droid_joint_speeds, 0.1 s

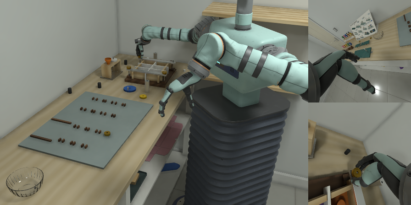R joints -32 58 43 78 61 -79 80, 132 -800 88, 4 3 -100, -4 -100 -3, 29, tips 11 18 104, 20 59 105, 5 60 105. L joints 72 88 -44 113 108 -93 73, 484 315 361, 0 0 -100, -100 0 0, 81, tips 13 10 103, 18 -89 104, 3 -90 105. Torso joints 293. Base. Camera 898 1032 828, -38 -79 -48, -91 42 2

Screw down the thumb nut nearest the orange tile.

[0.00, 0.00, 0.00, 0.00, 0.00, 0.00, 0.00, 0.63, 0.004, 0.010, -0.001, 0.000, 0.000, 0.000, 0.010, -0.008, 0.000, 0.00, 0.00, 0.00, 0.00, 0.00, 0.00, 0.00, 0.00, 0.000, 0.000, 0.000, 0.000, 0.000, 0.000, 0.000, 0.000, 0.000, 0.000, 0.000, 0.000, 0.00]
